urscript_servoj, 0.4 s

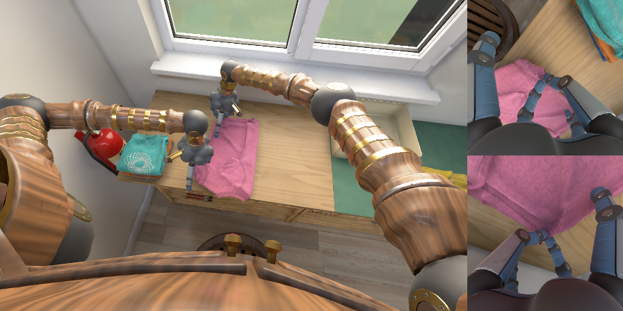R joints -2 69 -97 52 84 -62 -35, 747 178 878, 0 19 -98, 0 98 19, 0, tips 0 -8 178, 116 0 177, 0 11 181, -120 0 175. L joints 57 72 -120 127 55 -88 -11, 459 228 918, 1 15 -99, 0 99 15, 0, tips 0 8 181, 116 0 177, 0 -11 179, -129 0 171. Torso joints 480. Base. Camera 102 13 1705, 46 7 -88, 15 -99 0
servoj([-0.0383, 1.2129, -1.6988, 0.9028, 1.4670, -1.0893, -0.6122]) # right
rq_move(255) # right
set_thumb([0.000, -0.008, 0.178]) # right
set_index([0.116, 0.000, 0.177]) # right
set_middle([0.000, 0.011, 0.181]) # right
set_ring([-0.120, 0.000, 0.175]) # right
servoj([0.9899, 1.2503, -2.0898, 2.2234, 0.9530, -1.5357, -0.1938]) # left
rq_move(255) # left
set_thumb([0.000, 0.008, 0.181]) # left
set_index([0.116, 0.000, 0.177]) # left
set_middle([0.000, -0.011, 0.179]) # left
set_ring([-0.129, 0.000, 0.171]) # left
set_torso([0.480])
set_base([0.000, 0.000, 0.0000])

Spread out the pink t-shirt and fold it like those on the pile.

servoj([-0.0099, 1.2064, -1.6904, 0.9320, 1.4683, -1.0767, -0.6190]) # right
set_thumb([0.000, 0.018, 0.160]) # right
set_middle([0.000, -0.031, 0.148]) # right
set_ring([-0.116, 0.000, 0.177]) # right
servoj([0.9600, 1.2499, -2.0752, 2.2272, 0.9658, -1.5684, -0.1734]) # left
set_thumb([0.000, -0.022, 0.159]) # left
set_middle([0.000, 0.028, 0.149]) # left
set_ring([-0.130, 0.000, 0.171]) # left
set_base([0.000, 0.000, 0.0005])
